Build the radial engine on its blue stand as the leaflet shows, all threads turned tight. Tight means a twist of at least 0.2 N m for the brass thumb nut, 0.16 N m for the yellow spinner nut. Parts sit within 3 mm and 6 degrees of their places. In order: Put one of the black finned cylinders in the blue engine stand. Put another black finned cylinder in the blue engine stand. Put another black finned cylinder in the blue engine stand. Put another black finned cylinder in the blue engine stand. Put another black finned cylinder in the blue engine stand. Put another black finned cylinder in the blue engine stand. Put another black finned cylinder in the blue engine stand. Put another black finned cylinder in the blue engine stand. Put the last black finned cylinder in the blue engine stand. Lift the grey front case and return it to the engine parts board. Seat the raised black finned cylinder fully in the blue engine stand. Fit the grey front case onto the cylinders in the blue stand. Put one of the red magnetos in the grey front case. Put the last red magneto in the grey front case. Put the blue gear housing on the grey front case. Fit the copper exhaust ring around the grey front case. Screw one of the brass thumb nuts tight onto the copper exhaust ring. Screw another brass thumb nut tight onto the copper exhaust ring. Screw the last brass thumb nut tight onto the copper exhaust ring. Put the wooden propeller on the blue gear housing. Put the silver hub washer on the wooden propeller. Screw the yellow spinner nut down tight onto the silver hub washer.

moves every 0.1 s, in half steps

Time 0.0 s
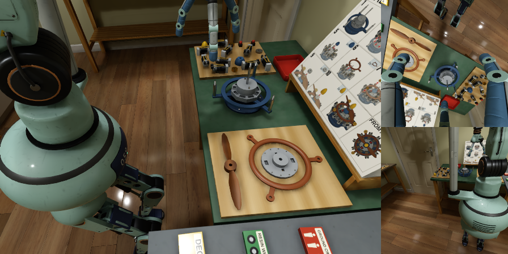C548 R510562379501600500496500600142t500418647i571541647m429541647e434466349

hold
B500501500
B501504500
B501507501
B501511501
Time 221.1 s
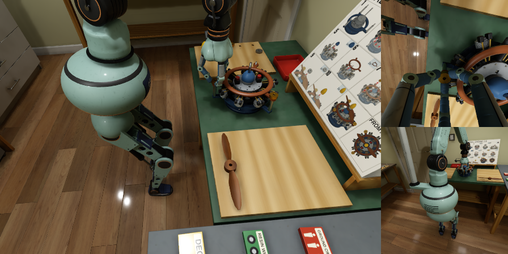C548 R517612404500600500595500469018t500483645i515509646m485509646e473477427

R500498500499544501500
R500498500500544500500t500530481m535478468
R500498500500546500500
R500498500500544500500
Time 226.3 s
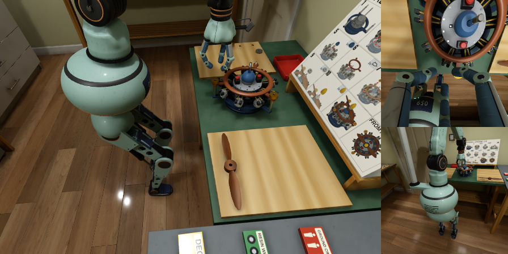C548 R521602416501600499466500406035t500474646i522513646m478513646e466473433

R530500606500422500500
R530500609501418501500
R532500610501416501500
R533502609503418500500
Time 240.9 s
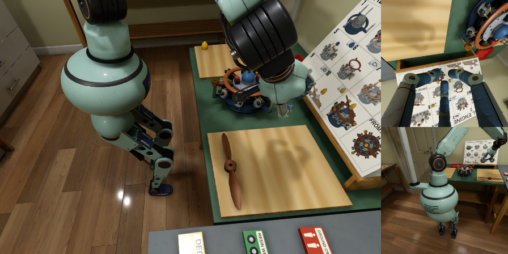C548 R555589350551579535526448581018t500483647i515508646m485508647e478493394

R448476613507538534500t500471500i525515500m475515500
R457492615511538529500t500465500i532518500m469518500
R464500613512538525500t500463500i534520500m466520500
R467502616514540523500t500467500i531518500m469518500
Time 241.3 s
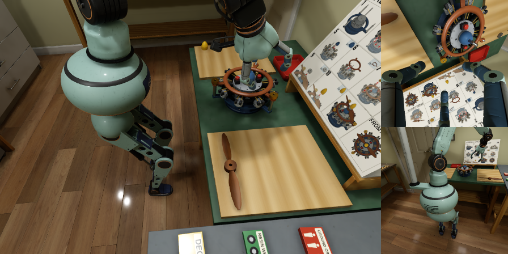C548 R544584378540588526563453562094t500443647i547527647m453527648e469479413

R467502613512538522500t500479499i520512499
R465502615511538521500t500490499m490506499
R465500615512540519500
R465502615512542519500
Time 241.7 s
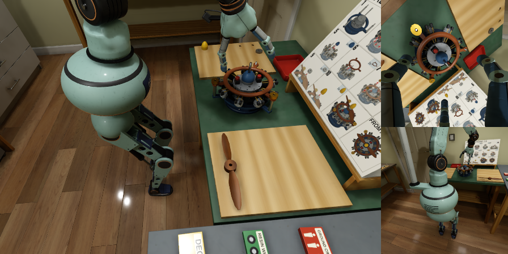C548 R536585403534591522584460536139t500422647i567539647m433539647e460471428

R465502612509540519500
R467502610509540519500
R467502610509542519500
R465502612508542518500
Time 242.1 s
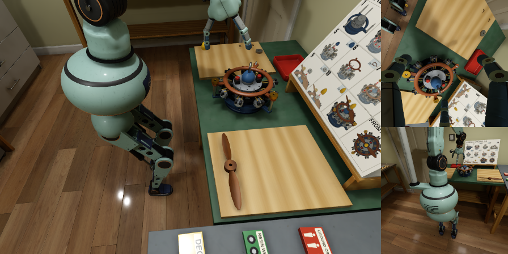C548 R529585428528594518595471505140t500422647i567539647m433539647e450468438

R467500610506542517500
R467500613506544517500
R467502613506544517500
R467502610508542515500
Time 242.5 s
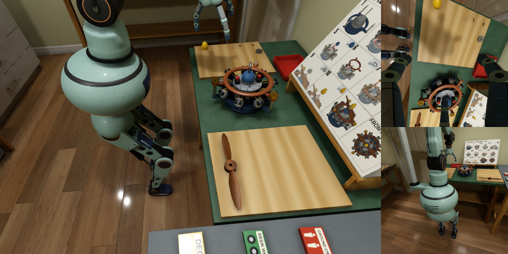C548 R521586452522596514594482472140t500422647i567539647m433539647e443466440

R468502612506544514500
R468502612503544514500
R468502612503544514500
R468502612503544514500
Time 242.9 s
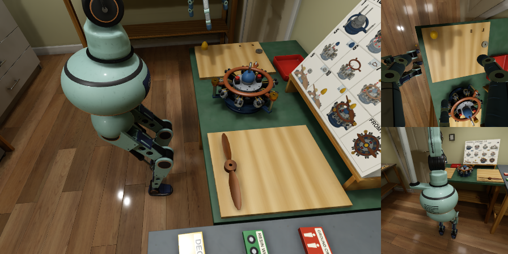C548 R514586477517598510581492442140t500422647i567539647m433539647e445467441

R468500615503544514500
R468502615502544513500
R468502615502546513500
R470502613502546513500
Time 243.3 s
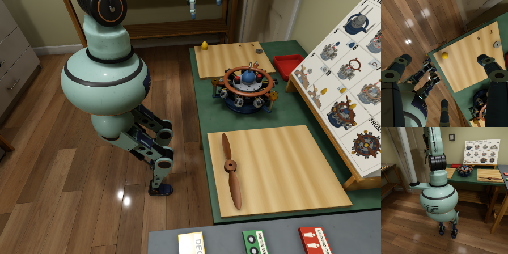C548 R507586502511599506558499418140t500422647i567539647m433539647e452469450

R470502613500544511500
R468504615498544511500
R468504615498546511500
R471502609499544510500
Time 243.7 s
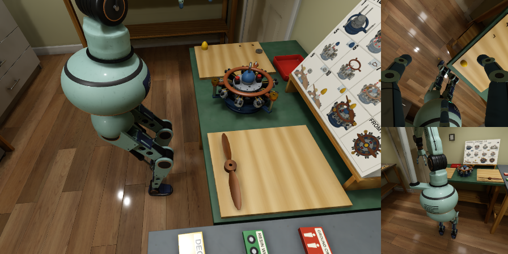C548 R500587523505600502532500405140t500422647i567539647m433539647e459474464

R472502599498540509500
R479502573497528506500
R488502546500516503500
R494500522501508501500
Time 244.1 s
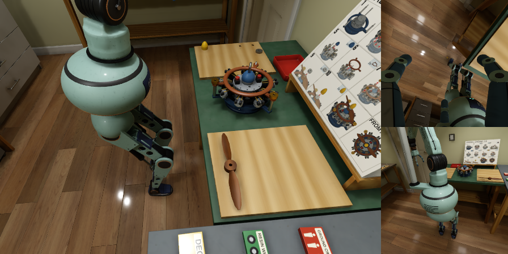C548 R495587543500600499506499400140t500422647i567539647m433539647e461479476

hold
hold
hold
B497501504
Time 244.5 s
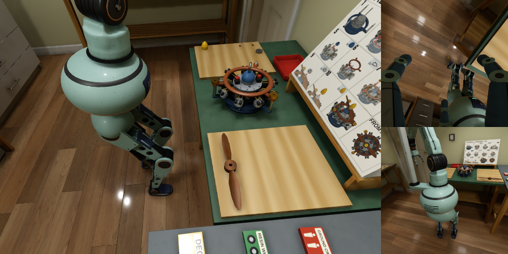C548 R494587544500600500504500400140t500422647i567539647m433539647e461480477

B487502515
B473504530
B459507544
B450508555
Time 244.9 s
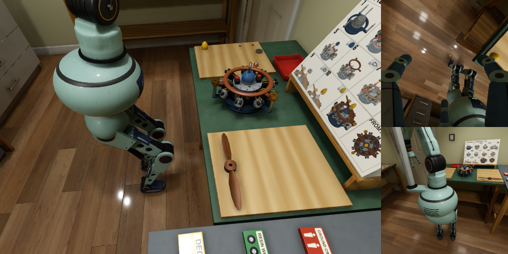C548 R476587549500600500513500401140t500422647i567539647m433539647e448480479

B443508563
B441508566
B442508565
B447508559
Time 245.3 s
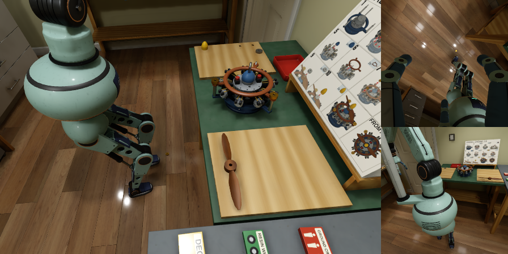C548 R427587555500600500532500405140t500422647i567539647m433539647e414480481

B455507551
B466505539
B480503523
hold
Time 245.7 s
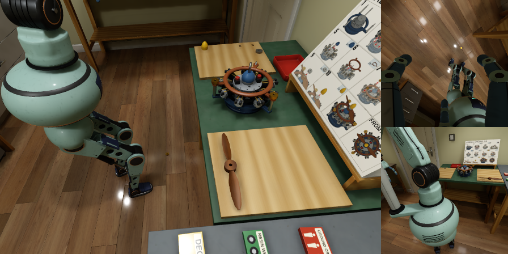C548 R397587554501600500543500410140t500422647i567539647m433539647e393480479

hold
hold
hold
hold
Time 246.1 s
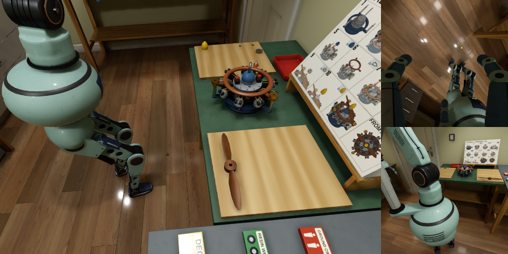C548 R399587554500600500543500410140t500422647i567539647m433539647e394480479

hold
hold
hold
R499504499
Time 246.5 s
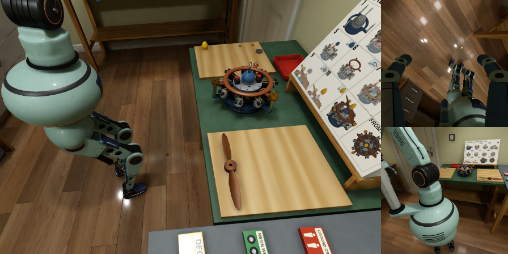C548 R398587554500600500543500410140t500422647i567539647m433539647e394480479

R499512499e500512500
R500522500e501524499
R499530499e501536496
R497534500e501542496
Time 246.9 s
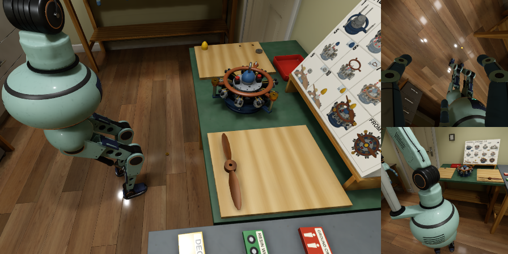C548 R398592554500600500543500410140t500422647i567539647m433539647e394484479

R500542500e501546499
R501550501e503546503
R501548501e503544503
R500546500e501542501
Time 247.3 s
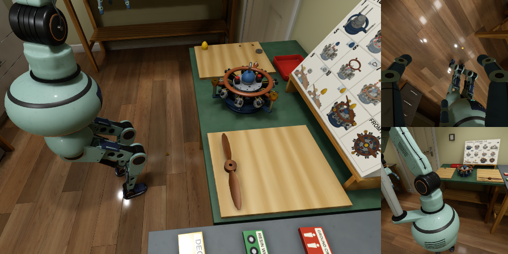C548 R398602554500600500543500410140t500422647i567539647m433539647e394494479

R500540500e503540500
R500538500e503540500
R501540501e503540500
R501540499e503540500
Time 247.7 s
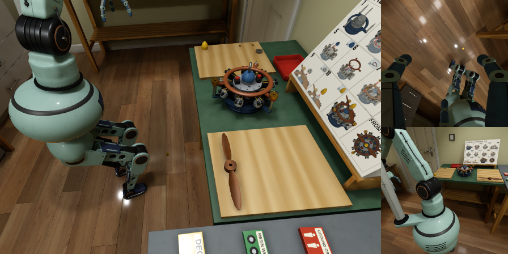C548 R398610554500600500543500410140t500422647i567539647m433539647e395503480

R500540500e504540501
R500540500e504540501
R501540501e506540500
R501542501e507542501
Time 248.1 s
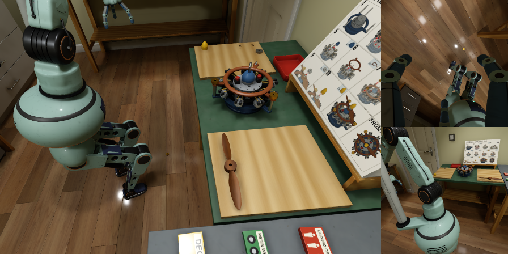C548 R398619554500600500543500410140t500422647i567539647m433539647e396512480

R500544500e507544501
R500544500e507544501
R501540501e508542500
R501540501e508542500
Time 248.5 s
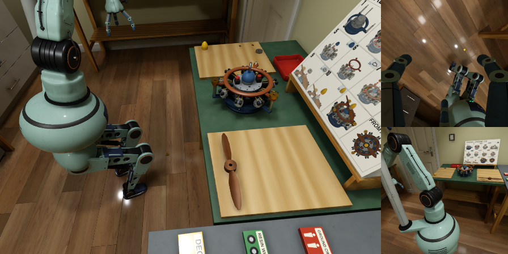C548 R398630554500600500543500410140t500422647i567539647m433539647e397521480

R500540500e510542498
R501540499e510542498
R501540499e510544498
R500540500e510544498
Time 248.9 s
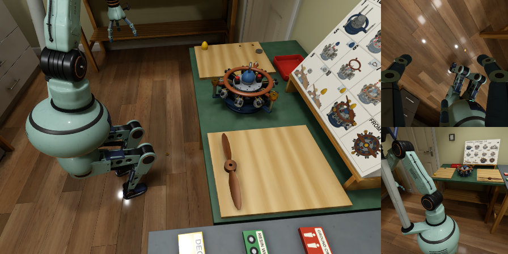C548 R399639554500600500543500410140t500422647i567539647m433539647e399531479

R500542500e510544501
R500542500e510542501
R500536500e508538500
R499528499e506532497
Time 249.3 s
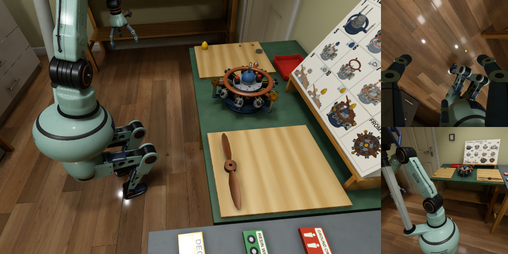C548 R399647554500600500543500410140t500422647i567539647m433539647e401540479

R499522499e504524498
R500512500e503514500
R500504500
hold
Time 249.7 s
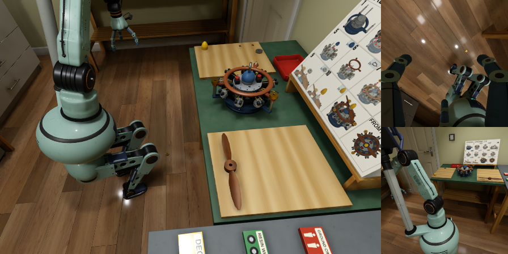C548 R398650554500600500543500410140t500422647i567539647m433539647e402543479

hold
hold
R505512494500498500500t500511500i491494500m508495500
R514528485499494501500t500513500i489494500m509494500
R526552475499488501500i490494500m509495500
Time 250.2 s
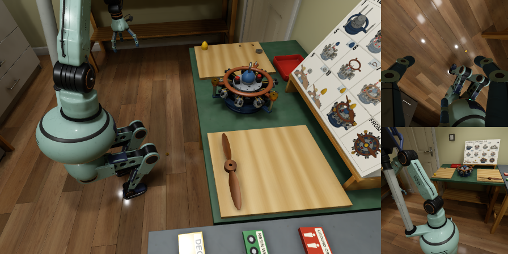C548 R400653553500600500545500411123t500431647i560535647m439535647e402543479

R538574464497484503500t500506500i490494500m509495500
R546586456499482504500t500504500i490494500m509495499
R549594450499480504500t500504500i490494500m509495500
R549594450499480504500t500505500i490494500m509495500
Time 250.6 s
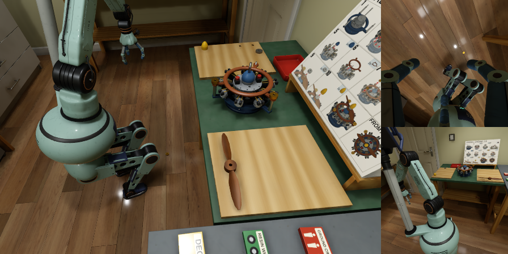C548 R409671543497600498556500417102t500438647i549528647m449529647e408547482

R549596450499480504500t500507500i490494500m510494500
R550594451499480504500t500509500i490494500m510494500
R550594451499480504500t500509500i490494500m510494500
R547594451499480504500t500509500i489494500m510494500
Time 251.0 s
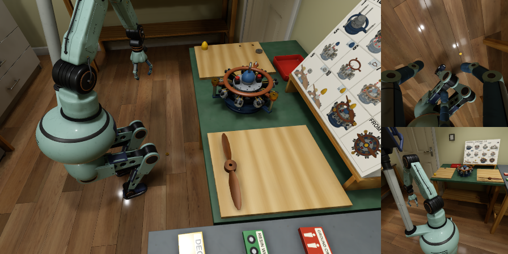C548 R420692533493600496568502427078t500447647i537521647m460523647e417555489

R549596450500478503500t500508500i489494500m511494500
R549594453500480503500t500511500i491495500m511494500
R549594453499480504500t500512500i495497500m505497500
R550594451499480504500t500512500i497498500m505497500
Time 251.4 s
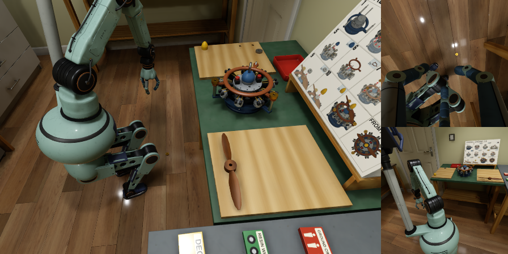C548 R430713521491599494579504439053t500460647i526515647m472516647e429569495

R550594451500480503500t500506500m502499500
R549594453500480503500t500505498i491495497m511494497
R549596450500480506500t500505500i499500500m502499500
R549600450502480504500t500508498i492495497m509495497
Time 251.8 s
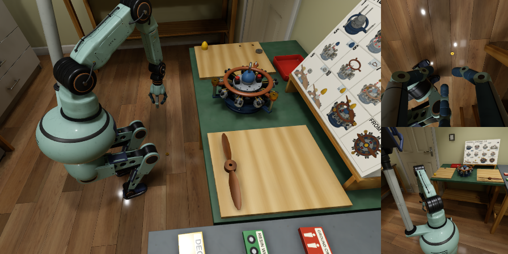C548 R441734510488599492587507451038t500468646i521512645m478513646e442587496

R547606451502480504500t500503501i504502501m497502501
R538614456500482503500
R528624458501484501500
R511622467504490498500
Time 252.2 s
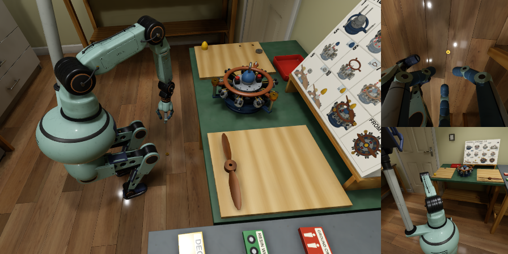C548 R449760500486598490593510464040t500471647i524514646m476514646e452611494

R499616477
R491608483504498496500m499500500
R488602486
R487600488503500494500
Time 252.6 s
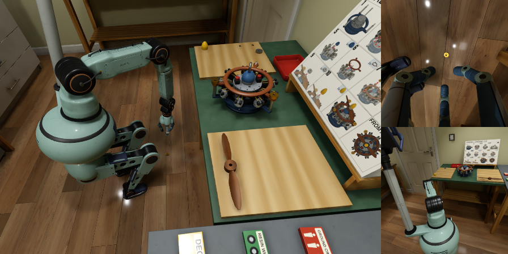C548 R448784496487599492594509466041t500471647i525514646m475514647e453634493

R487602488
R488598489503500497500
R490600488504500496500
R490596488
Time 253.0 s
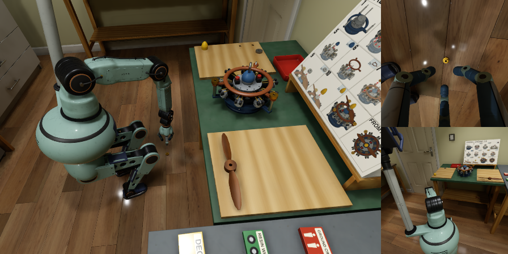C548 R444806493490599493594508466041t500471647i525514646m475514647e449657490

R491584492503500497500
R494562495503500497500
R497538497
R499518499
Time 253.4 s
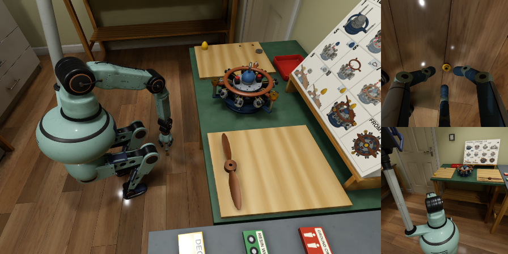C548 R443820491491599495594507466041t500471647i525514646m475514647e444670486

hold
hold
R501504499501500499500
R503510497503500497500
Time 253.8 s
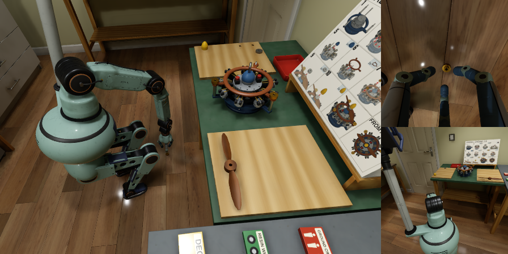C548 R443820491491600495594506467041t500471647i525514646m475514647e443671485

R503518494504500496500
R502524491504500493500
R504522493502500491500
R504516496504500493500
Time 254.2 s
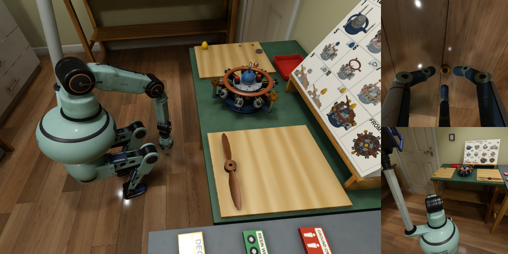C548 R443825489495600497594504467041t500471647i525514646m475514647e442675483

R503514497504500493500
R503514497e491512495
R503512497503500494500e500512500
R503512500503500494500
